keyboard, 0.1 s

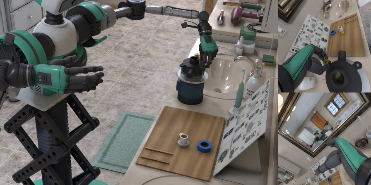R -127 492 963, 74 4 67, 67 -6 -74, 96, tips 15 -12 123, 21 106 124, 4 106 125, -13 107 122, -28 104 102. L 338 848 1704, -1 100 1, -23 -1 97, 17, tips 15 -31 124, 24 -63 125, 6 -63 125, -10 -43 56, -22 -42 51. Base. Camera 1077, 2 51 86, 100 -4 0

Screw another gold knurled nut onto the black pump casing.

L> r1 w1 e10 x15
